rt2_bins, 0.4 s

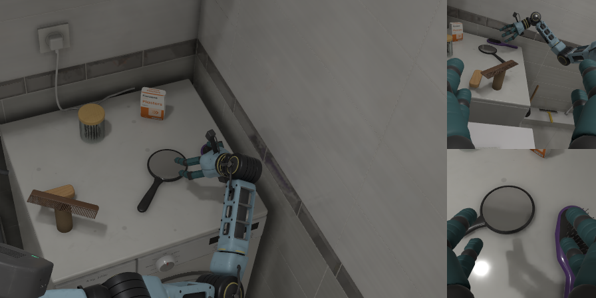R 489 -586 106, 76 17 -62, 22 -98 0, 89, tips 19 -53 131, 19 53 131, -19 53 131, -19 -53 131. L 464 71 271, -9 -99 -9, -96 6 28, 112, tips 19 66 131, 19 -66 131, -19 -66 131, -19 66 131. Camera -547 -11 1521, 56 -35 -75, -42 -90 11

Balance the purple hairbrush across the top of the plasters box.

0 129 75 110 131 110 103 163 128 144 128 128 103 126 128 103 126 128 152 126 128 128 128 128 128 128 0 128 128 128 128 128 128 128 128 128 128 128 128
